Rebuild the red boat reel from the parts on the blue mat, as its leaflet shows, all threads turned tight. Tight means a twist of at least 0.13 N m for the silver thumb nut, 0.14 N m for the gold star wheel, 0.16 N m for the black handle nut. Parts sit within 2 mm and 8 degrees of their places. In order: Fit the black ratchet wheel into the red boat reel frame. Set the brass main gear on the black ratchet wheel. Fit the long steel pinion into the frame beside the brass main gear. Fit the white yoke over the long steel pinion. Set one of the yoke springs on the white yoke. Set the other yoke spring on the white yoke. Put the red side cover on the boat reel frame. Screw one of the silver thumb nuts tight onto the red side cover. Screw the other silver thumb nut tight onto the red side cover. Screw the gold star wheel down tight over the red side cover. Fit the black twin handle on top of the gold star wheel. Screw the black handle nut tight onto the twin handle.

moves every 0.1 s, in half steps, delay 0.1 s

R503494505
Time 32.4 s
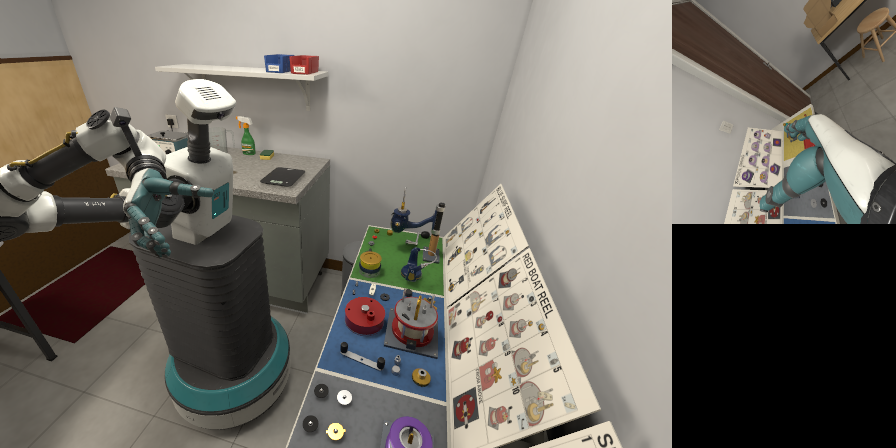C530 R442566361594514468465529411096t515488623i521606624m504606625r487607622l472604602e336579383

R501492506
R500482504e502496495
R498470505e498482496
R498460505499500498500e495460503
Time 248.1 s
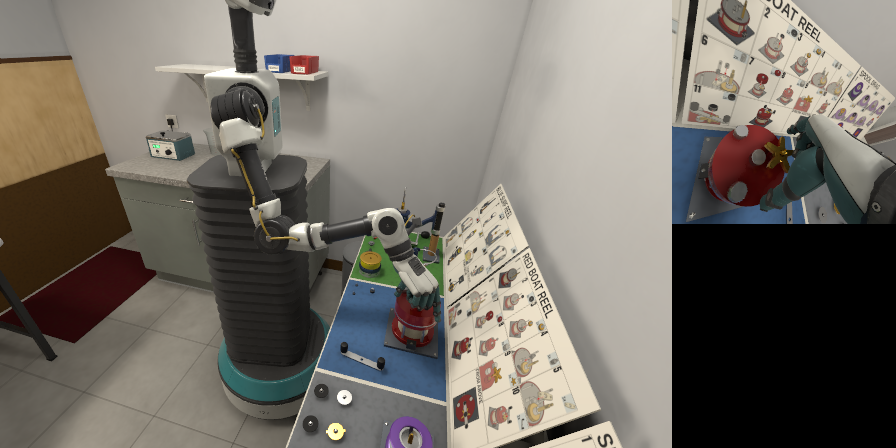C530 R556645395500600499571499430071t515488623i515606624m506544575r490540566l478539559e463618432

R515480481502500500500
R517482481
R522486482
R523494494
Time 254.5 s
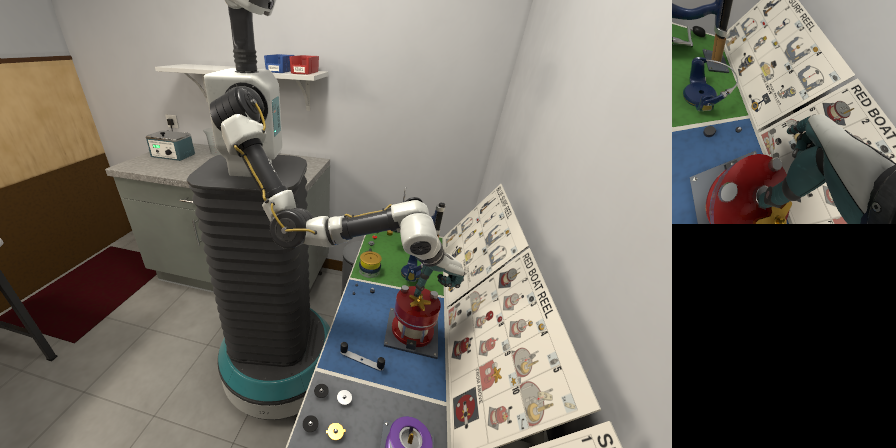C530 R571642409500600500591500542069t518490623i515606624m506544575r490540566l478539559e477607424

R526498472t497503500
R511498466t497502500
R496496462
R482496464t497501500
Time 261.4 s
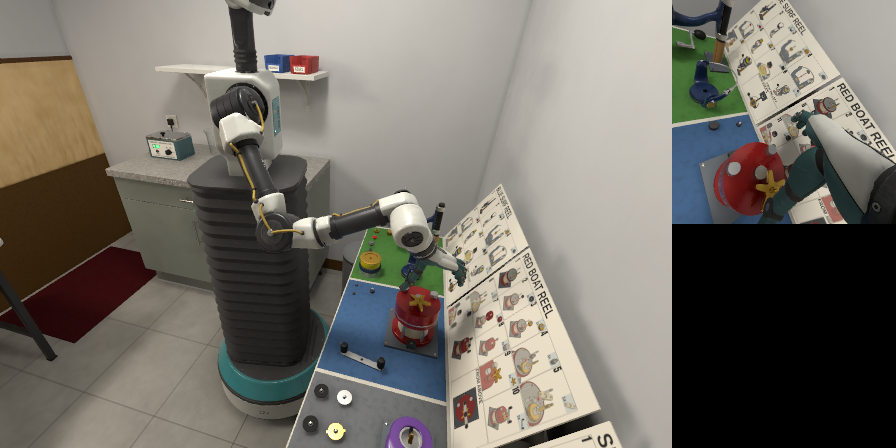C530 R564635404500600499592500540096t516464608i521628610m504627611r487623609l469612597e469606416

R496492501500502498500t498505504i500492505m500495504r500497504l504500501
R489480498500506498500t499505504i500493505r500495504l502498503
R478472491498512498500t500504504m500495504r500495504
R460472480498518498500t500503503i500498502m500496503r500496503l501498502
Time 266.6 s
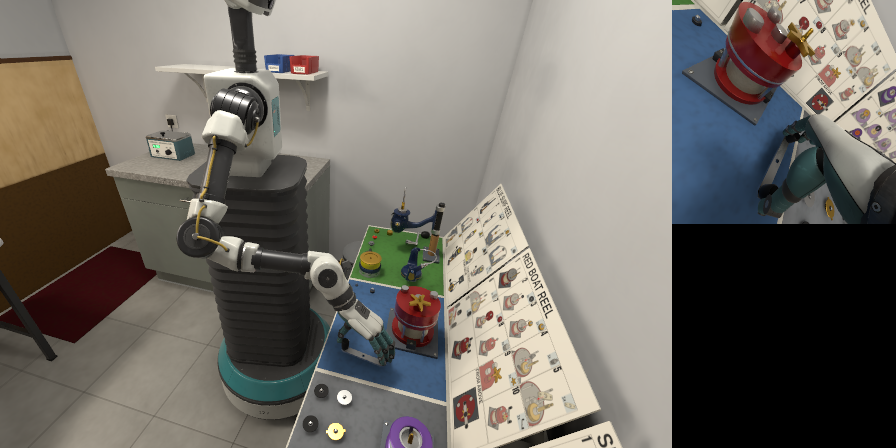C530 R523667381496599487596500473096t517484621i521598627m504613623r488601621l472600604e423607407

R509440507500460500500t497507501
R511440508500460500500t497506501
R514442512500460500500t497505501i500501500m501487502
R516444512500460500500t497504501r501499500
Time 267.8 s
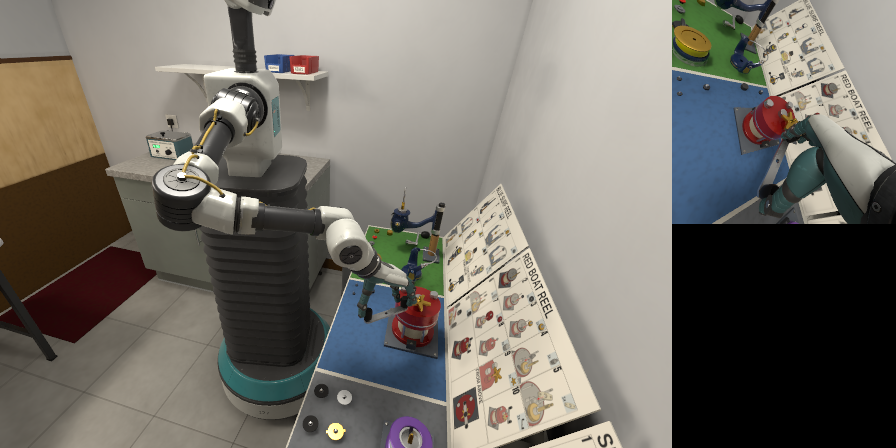C530 R534635386507599487584501554096t515485621i521591628m504614623r488600621l472598605e433569382

R534458521500460500500
R538460520498460500500
R540464522498460500500
R542468524500460500500
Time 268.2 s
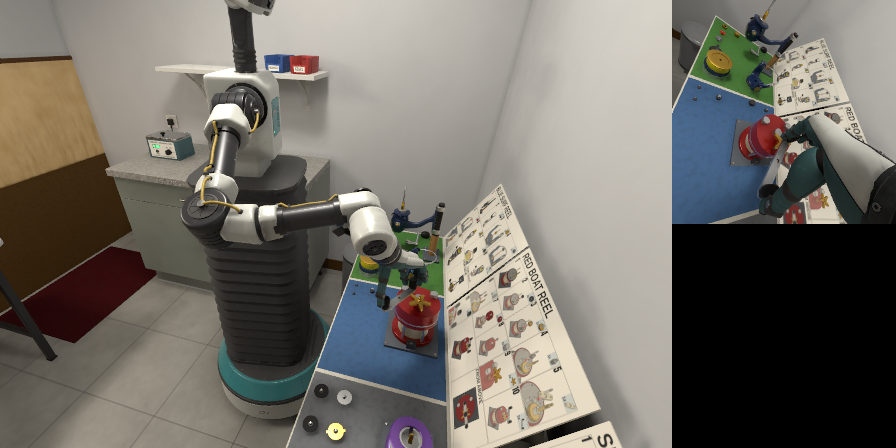C530 R541627390511599491565500576096t516485621i521591628m504614623r488600621l472598605e444584388

R544478523500460500500
R546488523500460500500
R542504522498462500500
R531522519498462500500
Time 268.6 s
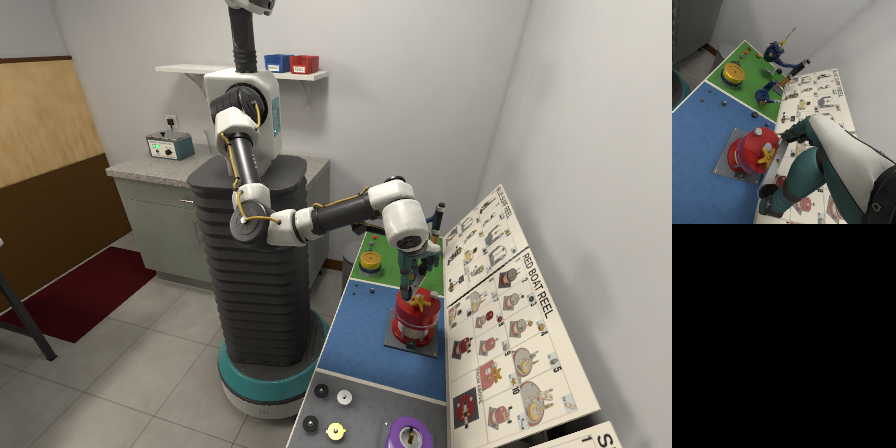C530 R552623395514599495538499593096t516485621i521591628m504614623r488600621l472598605e469593402

R518534513498466500500t497506501r501498501
R507532507500476500500
R501522504500486500500
hold
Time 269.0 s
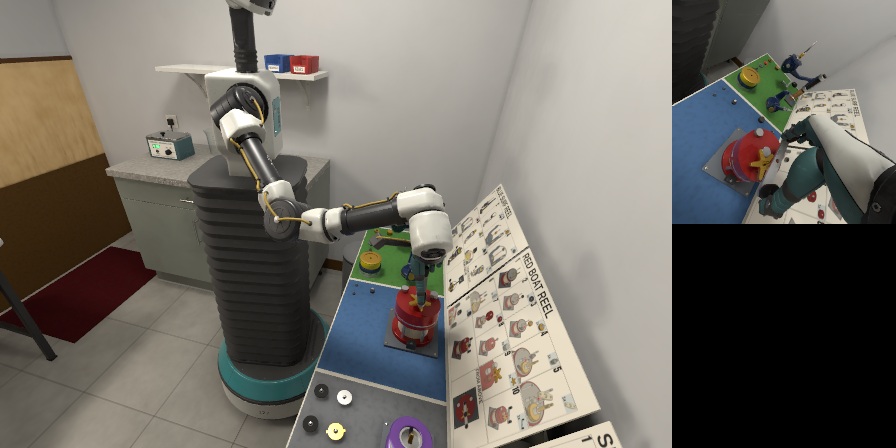C530 R556629397514599498519500598096t515485621i521591628m504614623r488599622l472598605e478594408

R496498503498498500500
hold
hold
hold
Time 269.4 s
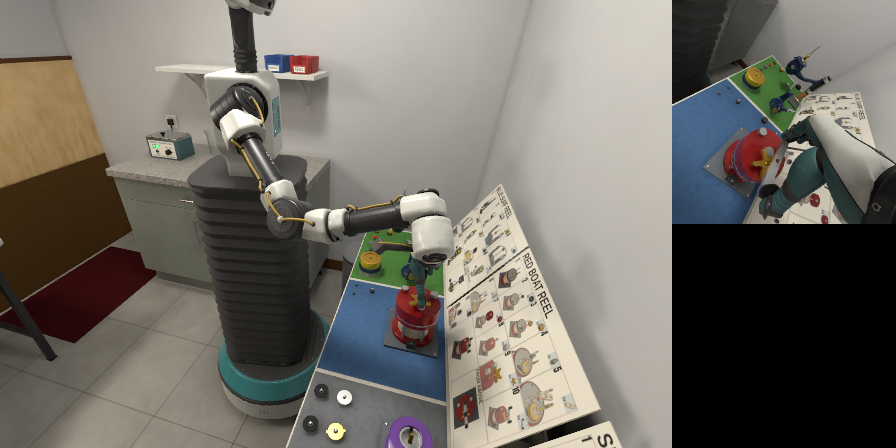C530 R556631397514599497516500599096t515485621i521591628m504613623r488599622l472598605e479594409

hold
hold
R496496501
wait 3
R498496498501494504500
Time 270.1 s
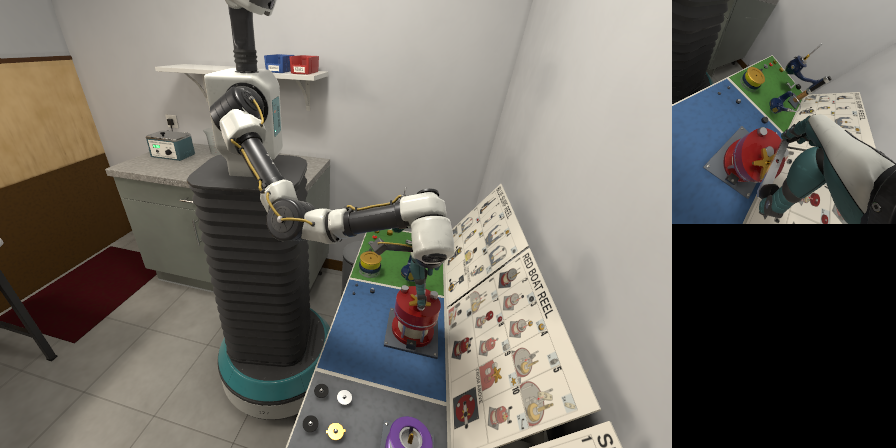C530 R555631397514599497516500599096t515485621i521591628m504613623r488599622l472598605e479594409

R495496497503490508500
R498500500503492506500
R496508503
R496514503t498506501m499484502
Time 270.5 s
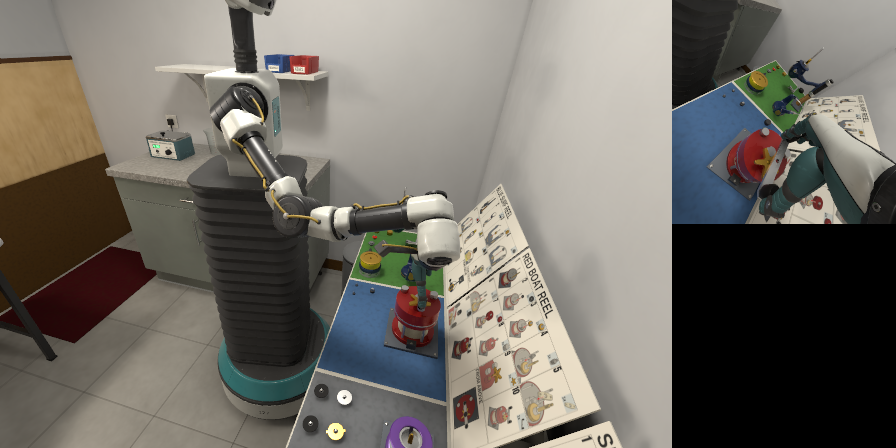C530 R555631396511599500511499599096t515485621i521592628m504613623r488599622l472598605e482592410

R496516503
R498514502
R498510502
Rm500486503
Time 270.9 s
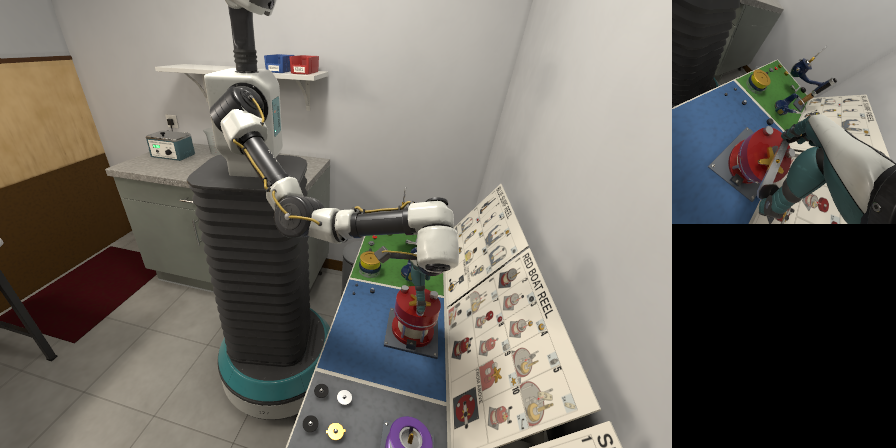C530 R555635396510599500511499599096t515485620i521592628m504613623r488599622l472598605e483592411

hold
hold
R496498503t499503501i500502500m500492502r501500500
Rt500499500i500501500m500499500r500499500
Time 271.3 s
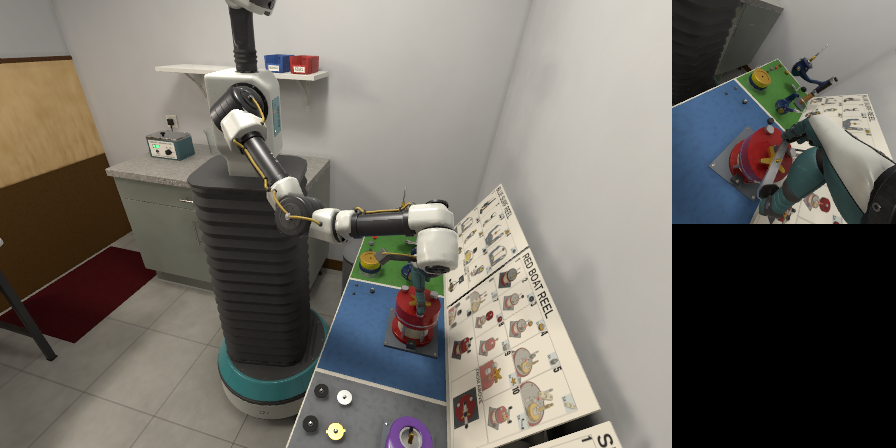C530 R555636396511599500511499599096t515485620i521592628m504613624r488599622l472598605e483592411

Rt500498499i500502500m500502499r500502500l500502499
Rt500496498i500504499m500504497r500503500l500505497
Rt504491495i500516494m500505495r500518494l500512493
Rt501488493i500524489m500509491r500521491l499515490
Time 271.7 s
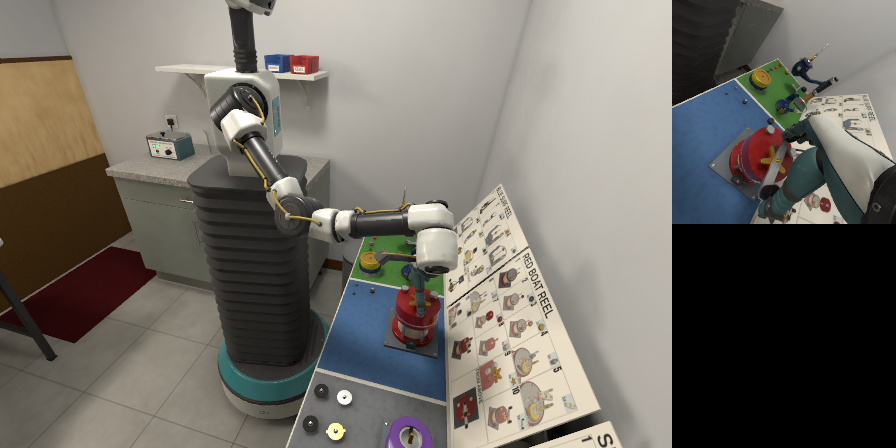C530 R555636396510599500511499599096t515482619i521593628m504616622r488600622l472600604e483593411

Rt501493496i500523489m500506494r500515492l500511492
Rt497497498i500515491r500508494l500506495
Rt498500500i500508495r500504497l500505495
Ri500504497m500499500
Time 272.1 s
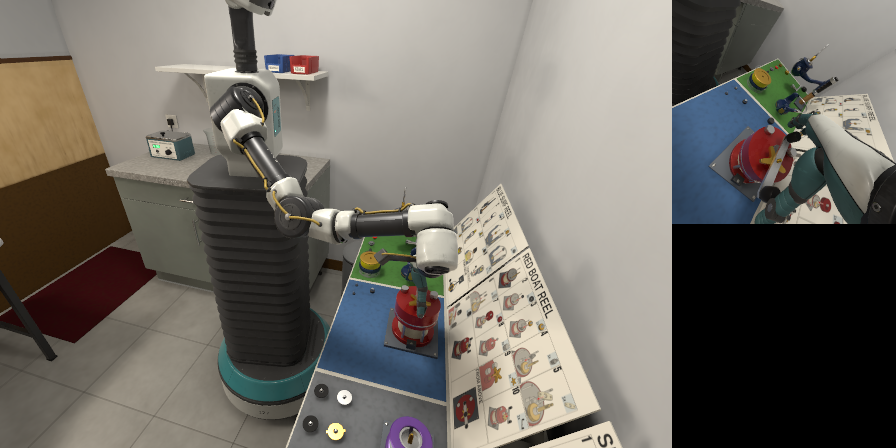C530 R555636396510599500511499599096t517472614i521618617m504623615r488619613l472615595e483593411

R498488502
R498476502
R498462502500502500500
R497454505500508502500
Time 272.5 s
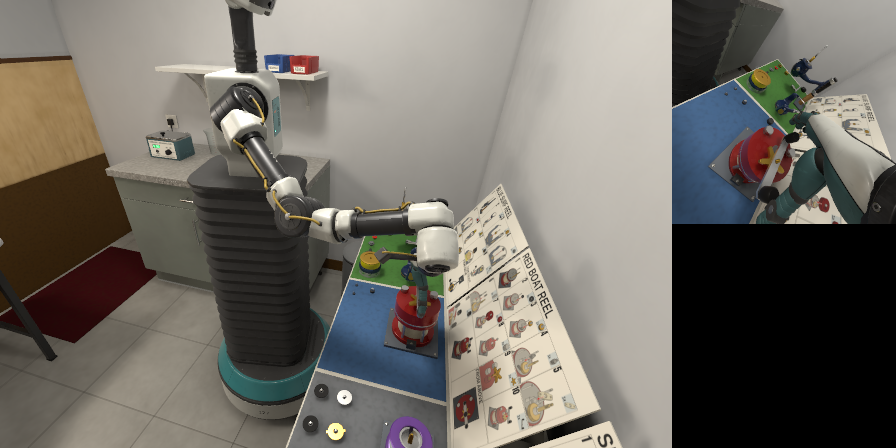C530 R555634396511599500511499599096t515472614i521622614m504622615r488622612l471618591e483592411

R497460505500510502500
hold
hold
R498496502
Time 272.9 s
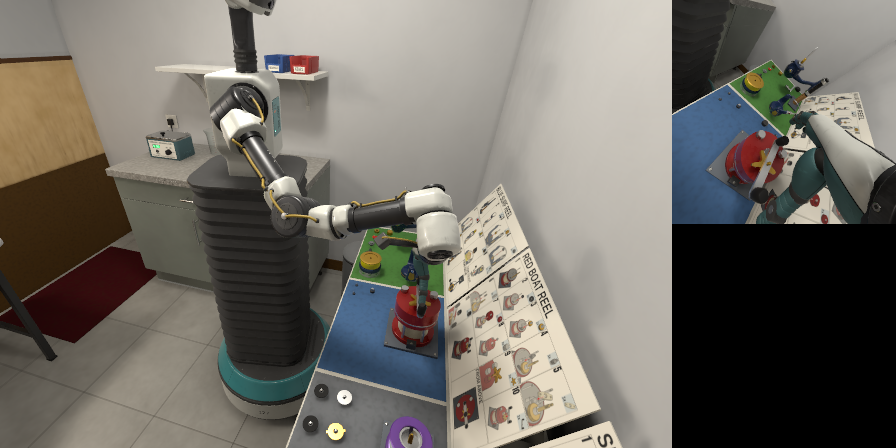C530 R555628397510600499516499599096t515472614i521622614m504622615r488622612l471618591e481591409

hold
hold
Rt500501501i500498502m500493502r500499500
Rt500506504i497493505m500463502r499481504l500493506
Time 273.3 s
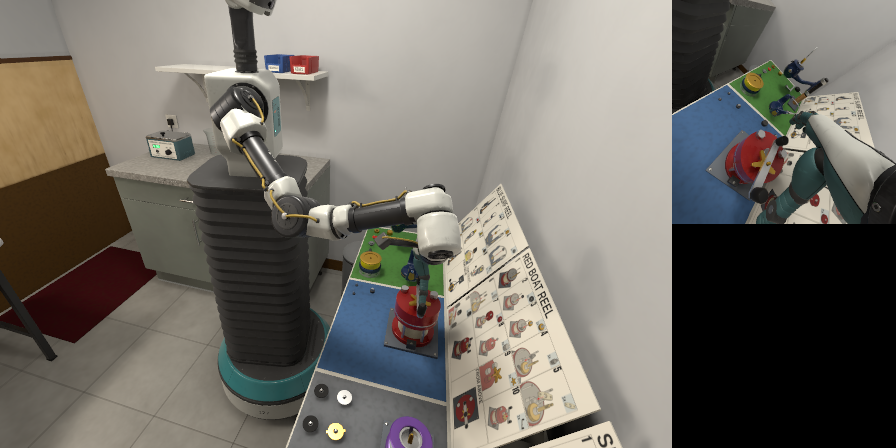C530 R555628397509600499516499599096t515472614i521622614m504622615r488622612l471618591e481591409

Rt500511507i495488508m501433484r500437495l503460516
Rt501514508i495486508m502434463r502424470l506428498
Rt503511505m501459460r503443453l507431466
Rt500507502r503477463l506461455
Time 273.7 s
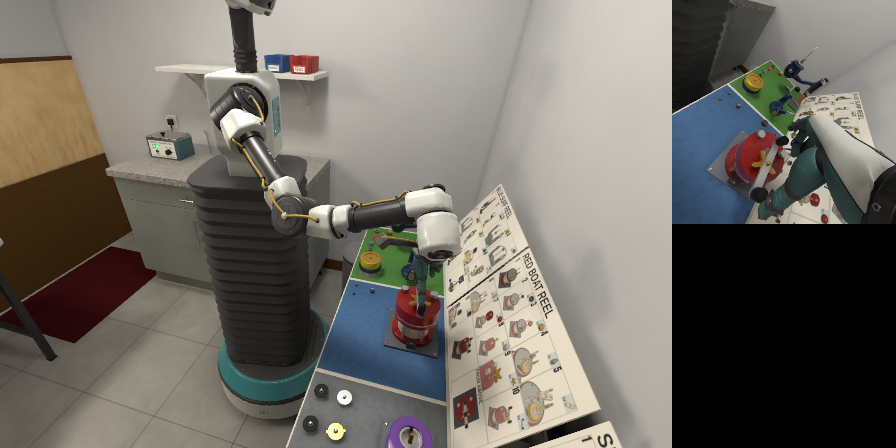C530 R555628397509600499516499599081t516483621i516609622m505551592r488551597l474560601e481591409

Rt499502501l502491469
Rm500499496r500499496
Rr500500495l500500497
R498496502498502500500t500511502i500495502
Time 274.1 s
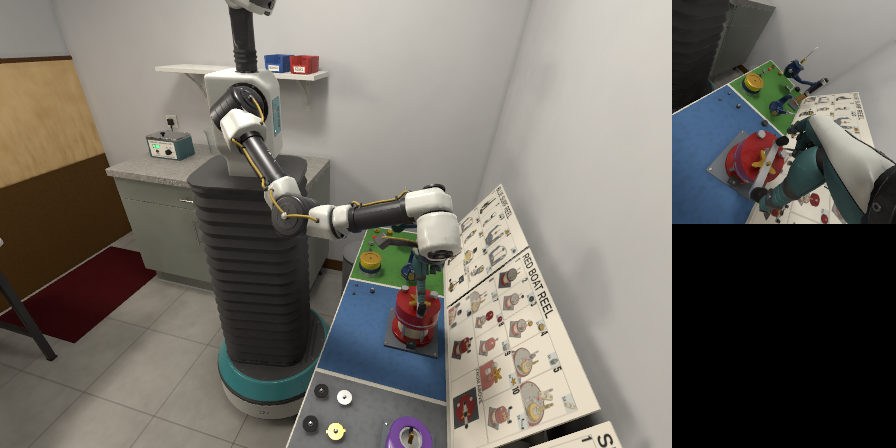C530 R555628397509600499516499599072t515487623i515606624m506544575r490540570l479539561e481591409

R499488508500508500500t500517502i500489502
R499482516500512500500i500489501
R500486528500518500500t500511500i500487500
R505494542500524502500t500510500i500489500
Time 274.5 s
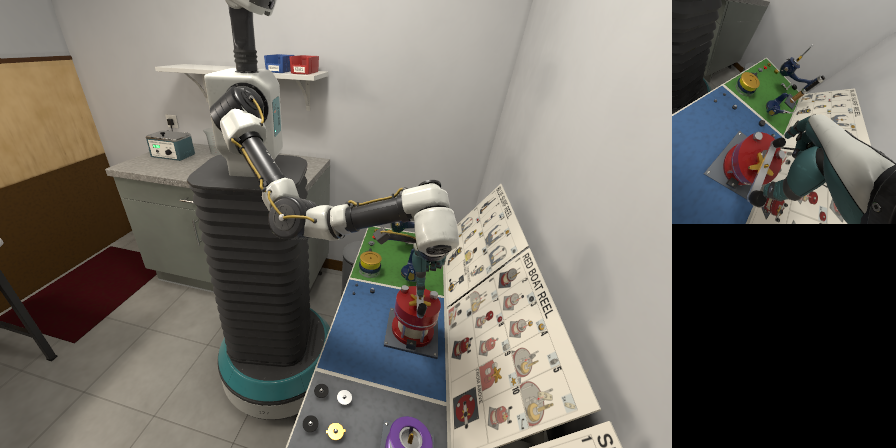C530 R555626398509600498522499598050t515503625i515594626m506543574r490540566l478539560e480592409

R506506550500528502500t500512500i500488500
R506514552500530502500t500512500i500488500
R506520552502530502500t500510500i500489500
R508522551502532502500t500499500i500498500
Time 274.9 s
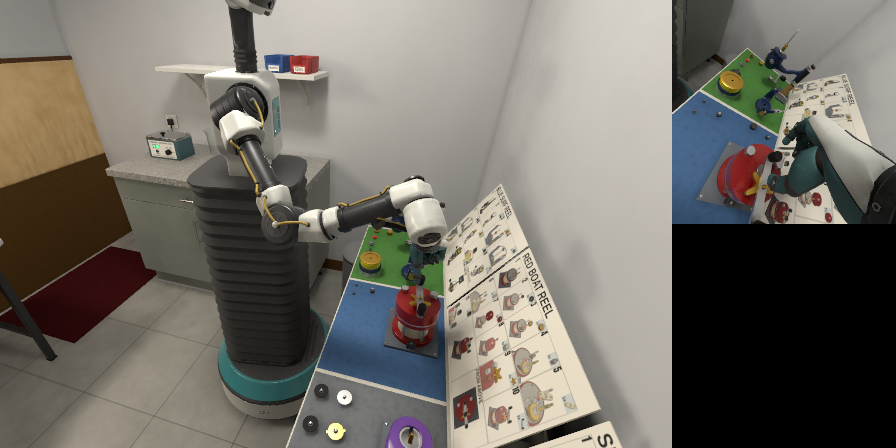C530 R557628408507600497541500591030t515516625i515579625m506543574r490540566l478539560e475598410

R508526549502532500500t500504499i500494499m501500499r500500498l501501498
R508526547500530500500t500499500i500499500m501500500r500499500l501500500
R505528546500530502500t500506499i500493499m500500499r500500499l500500499
R505528546500530502500t500502500i500498500m500500501r500500501l500500501
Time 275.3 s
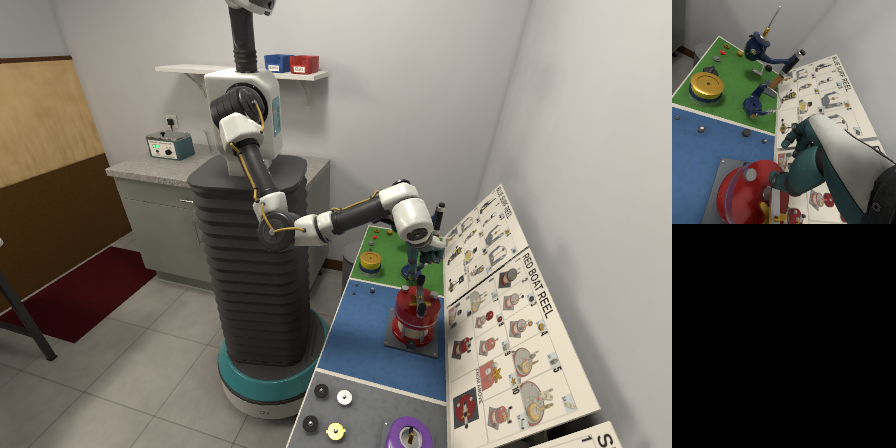C530 R559634417506600497560499580025t515519625i515574625m507543574r490540566l479539559e471606416

R505532546502532502500t500505499i500495499m499500500r500501500l500500499
R507532543502532500500t500499500i500502500m500500501r500500501l500500501
R507534541500530500500t500505500i500496500m500500499r500500499l500500499
R507536541500530502500t499499501i499502501m500500501r500500501l500500501
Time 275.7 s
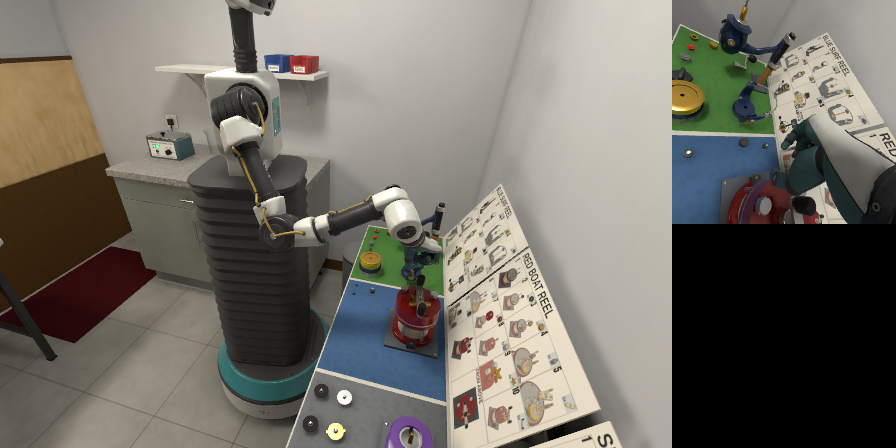C530 R560641426504600497576499565020t515522624i516571625m506543574r490540566l479539559e468613425

R504536540502530502500
R504538538502530502500t500497500i500502500m500500501
R506538536500530500500
R506542536500532500500r500500499
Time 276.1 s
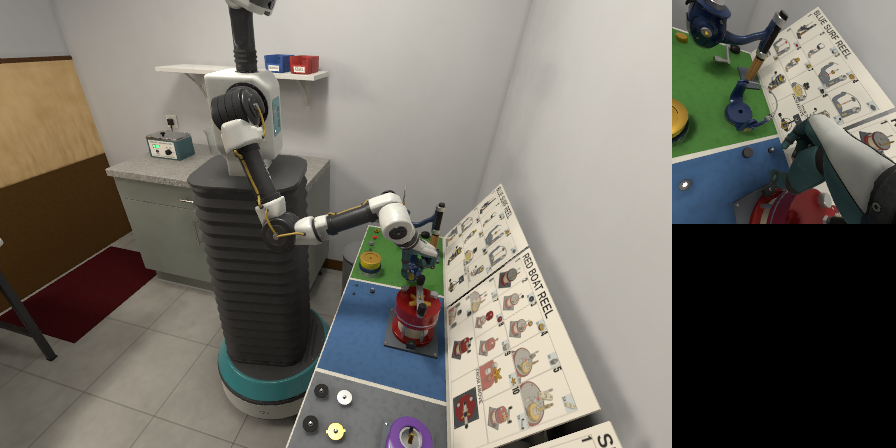C530 R562649434502600498588499547021t515522625i515572625m506543575r490540567l478539560e466619437

R505542532500532500500
R502546528502530502500
R502546524502530500500
R503544520502528500500
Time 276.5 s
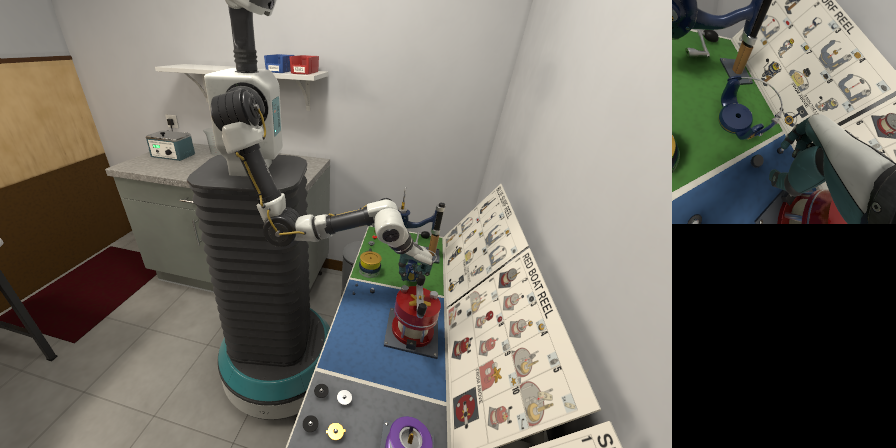C530 R563659439500600499596500526022t515521624i515572625m506543575r490540566l478539560e464623449

R500540514500526500500
R499532508500520500500
R499518504500512500500
hold
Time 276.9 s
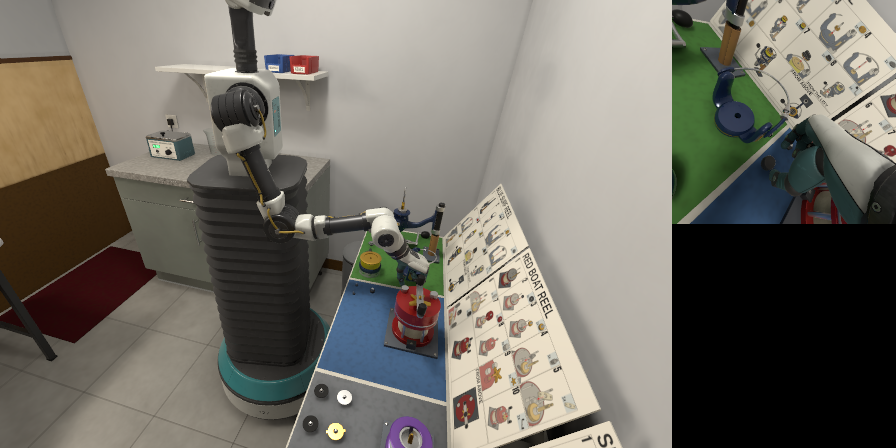C530 R563667442500600500599500510022t515521624i515572625m506543575r490540566l478539560e462624456

hold
hold
R498508500
R498520500
R498530500
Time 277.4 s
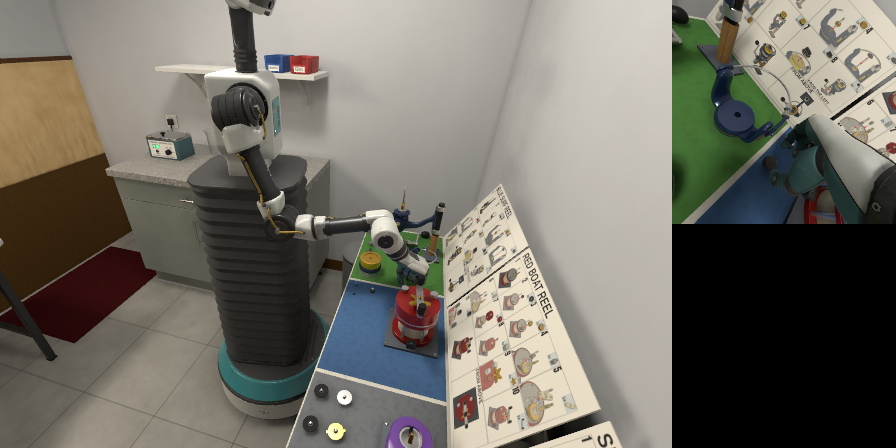C530 R563669442500600500600500509022t515521624i515572625m506543575r490540566l478539560e462624457

R500528502
R498526502
R498518502
R498510502
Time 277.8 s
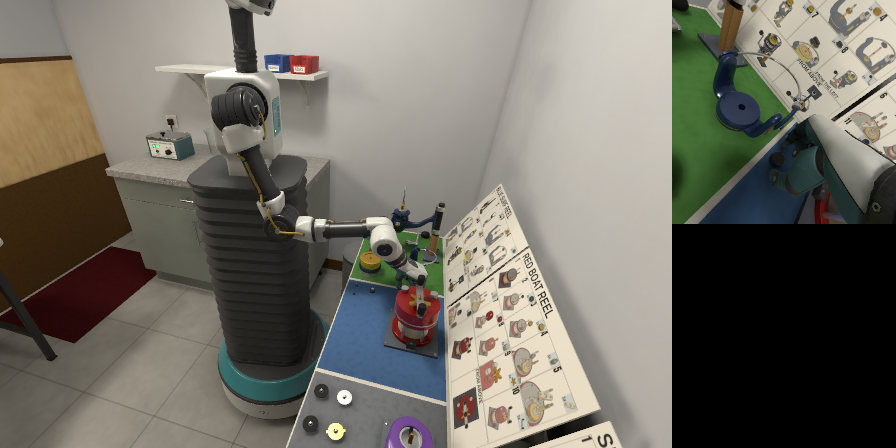C530 R563675441500600500600500509022t515521624i515572625m506543575r490540566l478539560e462624457

hold
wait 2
Rt500505500i500496500
hold
Rt500505500
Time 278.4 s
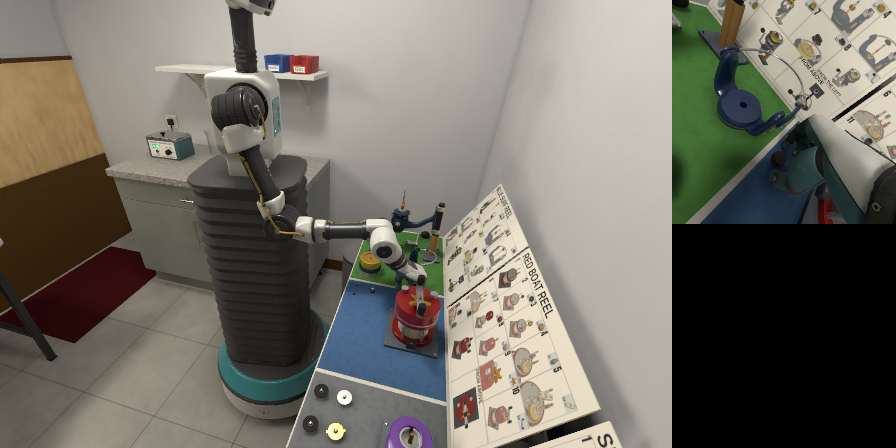C530 R563676442500600500600500509021t515522624i515572625m506543575r490540566l478539560e462624457

Rt500504500i500496500
Rt500504500
Rt500504500i500496500
Rt500504500i500496500
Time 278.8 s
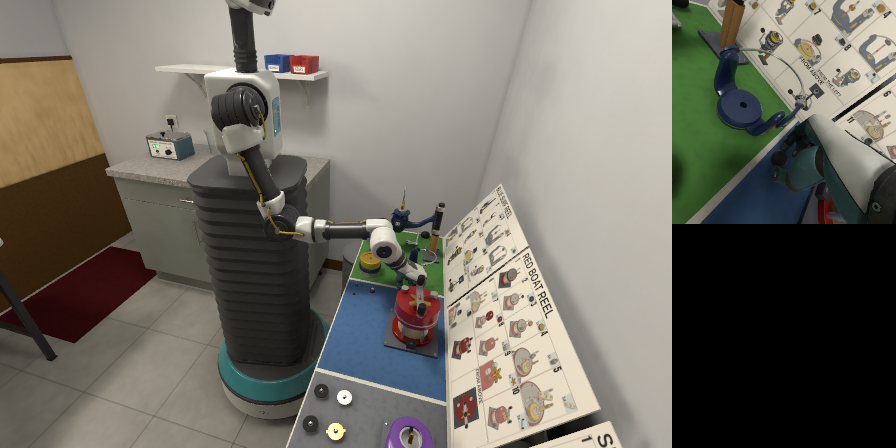C530 R563676442500600500600500509012t516528624i516567625m506543575r490540566l478539560e462624457

Rt500501500i500499500
Rt500505498i500495498m500500499r500500499l501500499
Rt500511497i501489497m500500497r500500497l501500497
Rt501514496i502487496
Rm500500497r500500497l501500497
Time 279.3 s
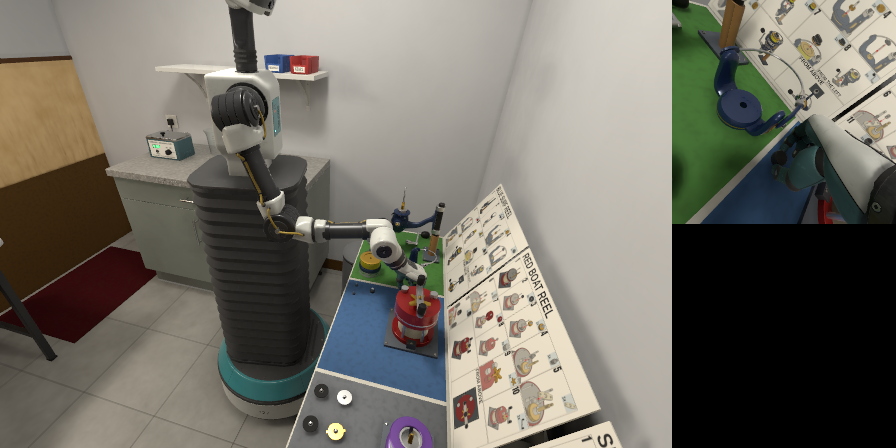C530 R563676442500600500600500509010t515530624i515565625m506543573r490540565l479539559e462624457

R500490502t502514496i502487496m500500497r500500497l501500497
R500478500m500500497
R500460500500496500500m500500497r500500497l500500498
R498446500500490500500m500500497r500500497l500500498
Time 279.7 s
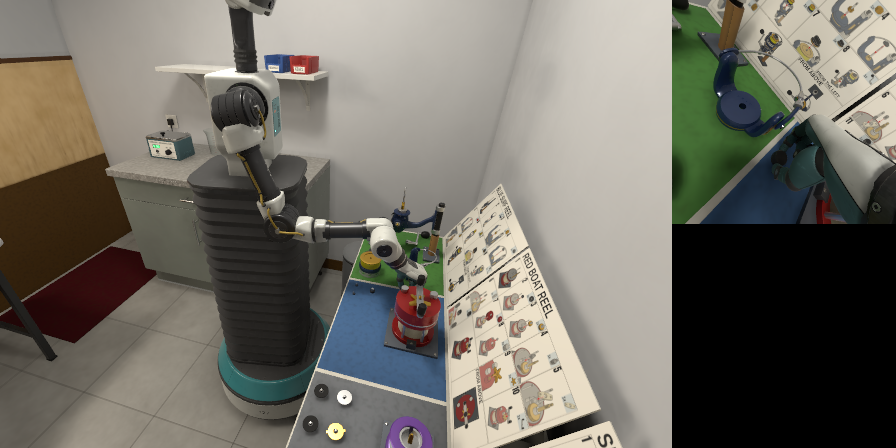C530 R563674442500600500600500509009t515530624i516565625m506543570r490540561l480539555e462624457

R498430498500482500500
R497414494500476500500m500500497r500501498l500501498
R498402486500472500500
R497396478500470500500m500500497r499501498
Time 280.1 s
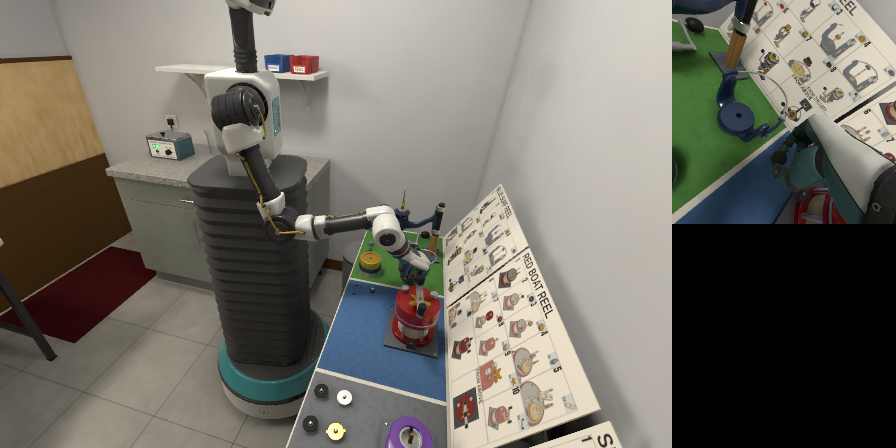C530 R563661441500600500598500520009t515530624i516565625m506543566r491540558l479539553e463624453

R495394466500470500500
R493396457500470502500m500501498r499501499l500501499
R492404447500468502500
R492412436500468502500
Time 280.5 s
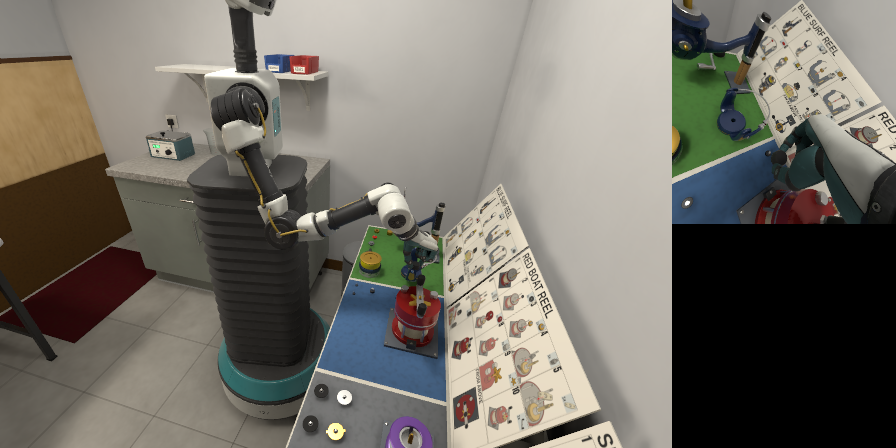C530 R562641434501600499592500540009t515530624i516565625m506544563r490541557l479540552e468619439

R490420425502468500500m500501500r500502499l500501499
R488434415502470500500
R486452409500470500500
R486472409500472500500
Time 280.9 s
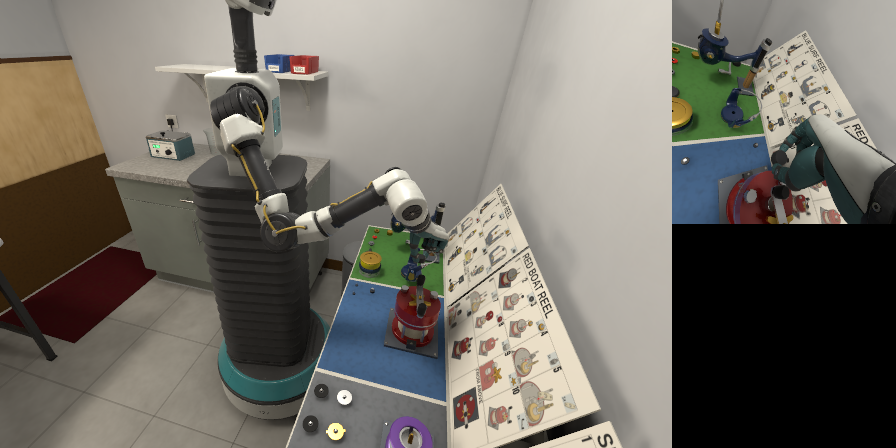C530 R560626419500600500580500560009t515530624i516565625m506545563r490543556l478542551e471607418

R487496419502474500500
R489516433502478500500
R492532451500480500500
R495538468498484500500
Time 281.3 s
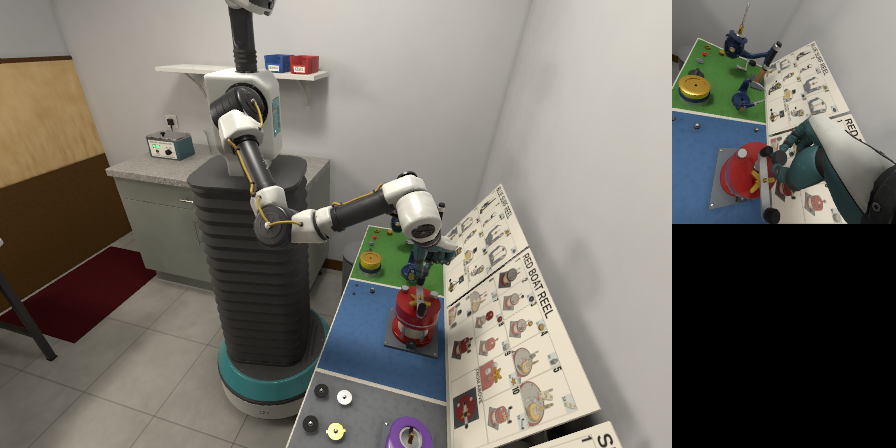C530 R558624402500600501568499574010t515530624i516565625m506545563r490543556l478542551e472597407

R496538485498486500500
R497532494498490500500
R498522498
hold
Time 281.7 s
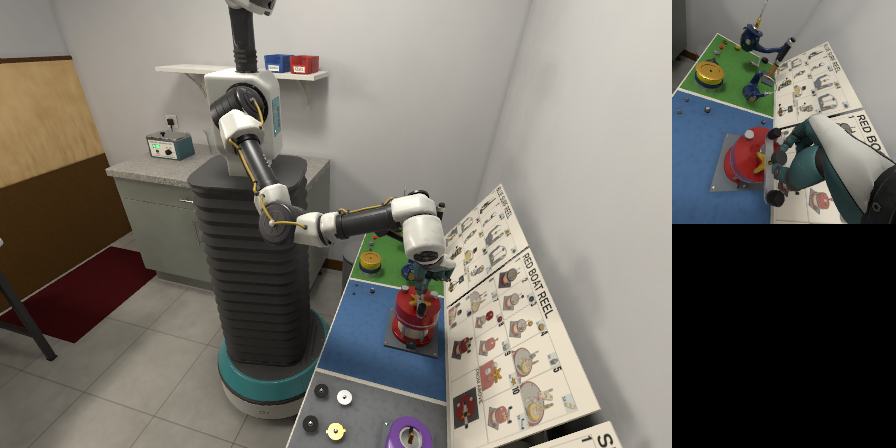C530 R558632397500600500560500580010t515530624i516565625m506545563r490543556l478542551e474596408

R496498503500500500500
hold
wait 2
R498496502500500498500
R496502503
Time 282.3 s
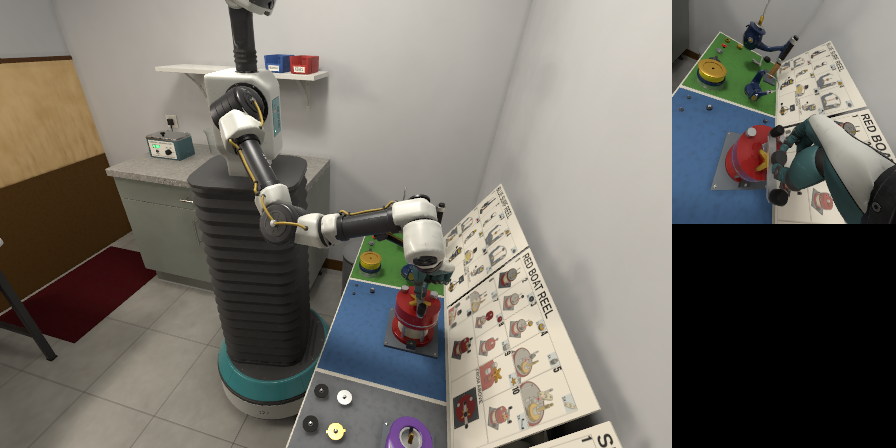C530 R557634397500600500559500580010t515530624i516565625m506545563r490543556l478542551e474597408

R496508501
R498512502
R498510502
hold
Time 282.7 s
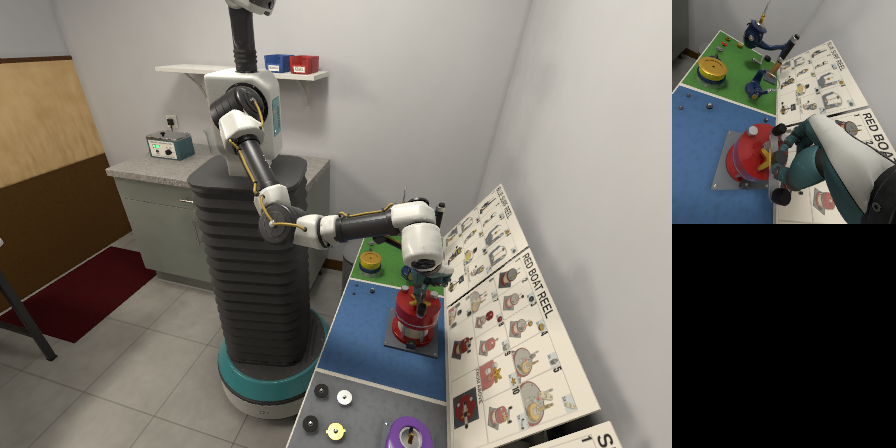C530 R557636396501600500559500580010t515530624i516565625m506545563r490543556l478542551e474597409

R498498502
hold
hold
R498496502500512500500
R499496504500528500500
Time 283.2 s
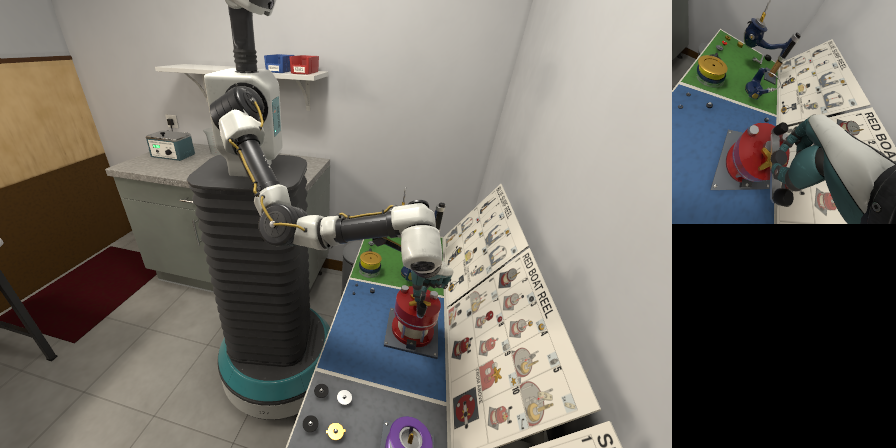C530 R557637396501600500559500581010t516530624i516565625m506545563r490543556l478542551e474597409

R498496502500558502500
R498496502500584500500
R498496502500596500500
R499496504500600498500
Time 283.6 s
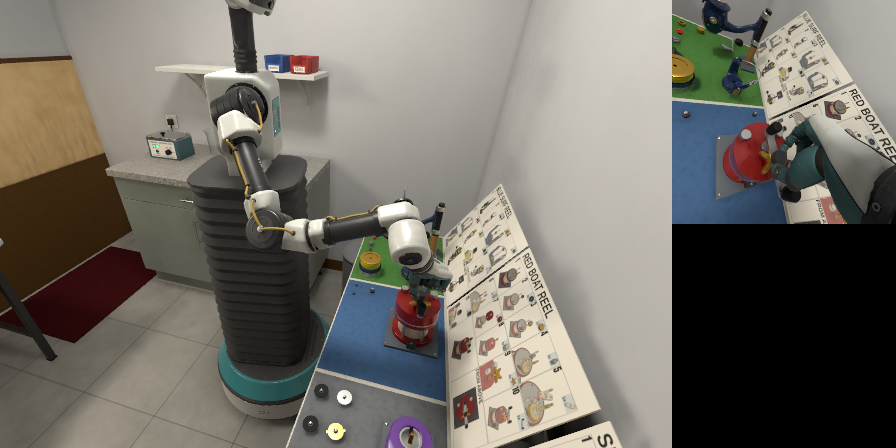C530 R557637396500600500584500554010t516530624i516564625m506545563r490543556l478542551e464602407

R501496504500604500500
R501496504500610500500
R500496502500610500500
R500496502498612500500
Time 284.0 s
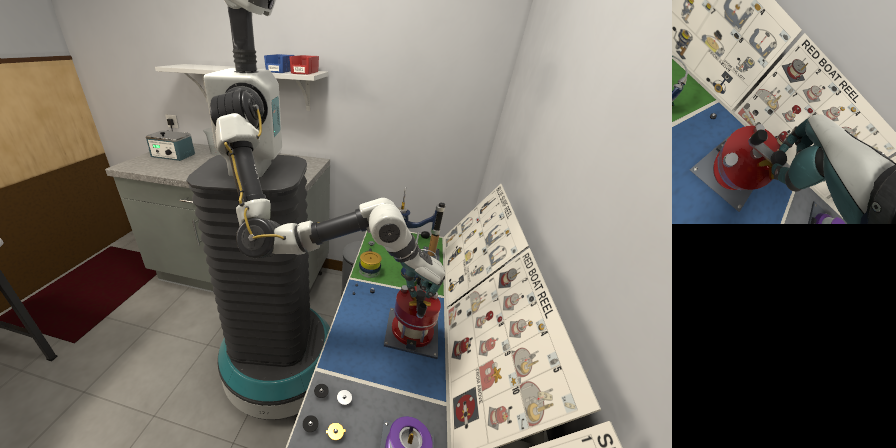C530 R557637397500600500599500484010t515530624i516564625m506545563r490543556l478542551e458611416

R500496502498612500500
R500496502498612500500
R500496502500614502500
R500496502500612502500
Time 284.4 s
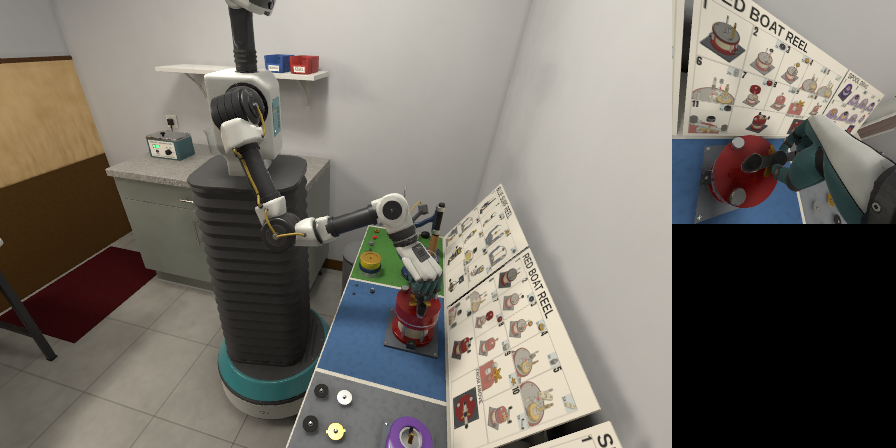C530 R557637397501600500559500419010t515530624i516564625m506545563r490543556l478542551e469617435

R500496502498586502500
R500494502498542502500
hold
Rt505514496i501489497
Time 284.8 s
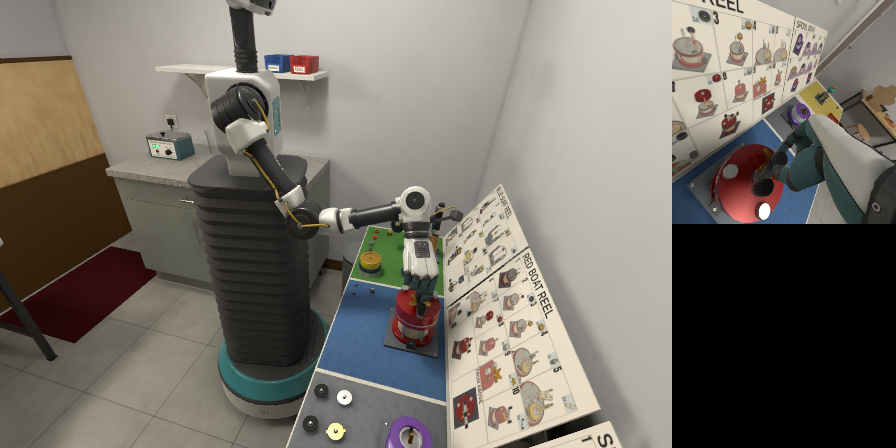C530 R557637397501600499506499400010t514530624i516564625m506545563r490543556l478542551e482613444

hold
Rt503510497i501492498
R500496502500494502500t500503499i501498499
R500496502500480502500t499499500i501501500
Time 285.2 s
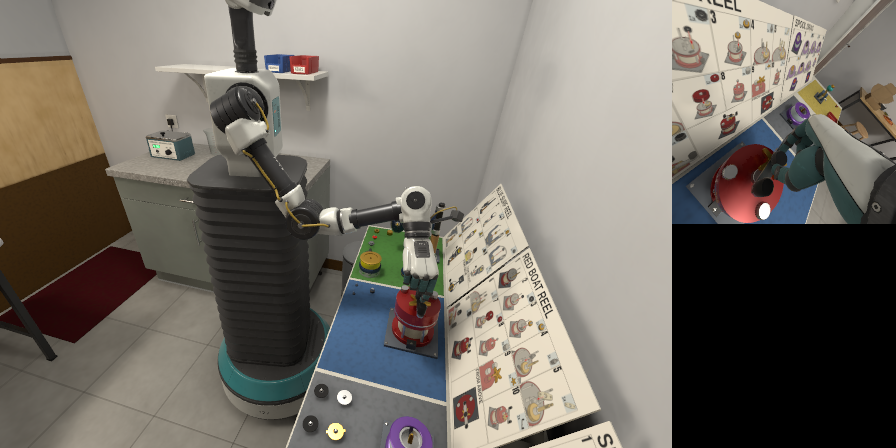C530 R557637397500600499505499400010t515529624i515564625m506545563r490543556l478542551e482613444

R498496502502444500500t499497500i500503500
R498496502502410500500
R496496501500390500500
R496496501500386500500i500499500
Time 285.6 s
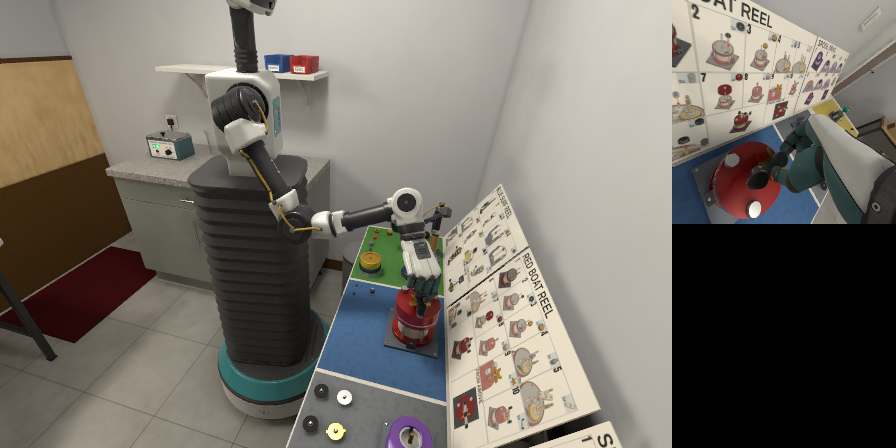C530 R557637397500600500539500408014t514527624i516567625m506545563r490543556l478542551e474616440

R496498503500386500500
R499498504500386500500
R499498504500386500500t500499500m500499502r500499501l500499501
R498496502502388500500i500501500m500499505r500499502
